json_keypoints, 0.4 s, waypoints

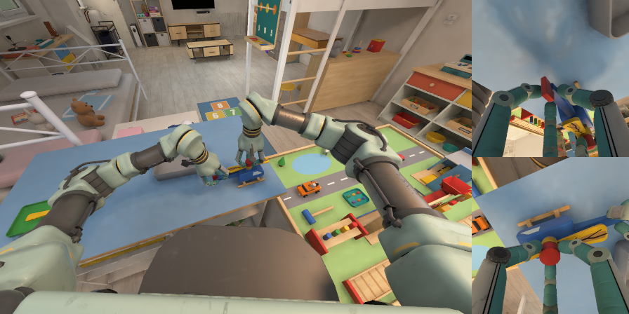R 518 -35 114, 0 0 -100, 47 88 0, 29, tips 0 -22 147, 18 11 147, -21 12 146. L 469 82 68, 12 -32 -94, 94 35 0, 21, tips 0 20 146, 15 -10 146, -15 -9 145. Base. Camera 106 3 595, 67 2 -74, 3 -100 0
{"right": {"points": [518.3, -35.1, 234.0, 506.8, -56.6, 114.0, 529.8, -13.9, 114.0], "thumb": [0.0, -21.9, 146.7], "index": [18.4, 10.6, 146.6], "middle": [-20.5, 11.8, 146.4]}, "left": {"points": [454.4, 121.0, 181.1, 488.1, 89.6, 68.5, 449.7, 75.2, 68.4], "thumb": [0.0, 19.8, 146.0], "index": [15.4, -9.9, 145.5], "middle": [-15.0, -8.6, 145.0]}, "base": [0.0, 0.0, 0.000]}

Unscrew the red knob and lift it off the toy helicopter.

{"right": {"points": [518.9, -34.3, 233.7, 511.8, -47.5, 113.7, 525.9, -21.3, 113.7], "thumb": [0.0, -13.6, 143.2], "index": [7.5, 4.2, 141.8], "middle": [-9.7, 5.5, 142.0]}, "left": {"points": [455.4, 121.1, 181.0, 488.5, 89.5, 68.2, 449.2, 75.4, 68.3], "thumb": [0.0, 19.9, 147.0], "index": [14.4, -9.9, 145.5], "middle": [-16.2, -9.1, 145.8]}, "base": [-0.5, -0.7, 0.000]}
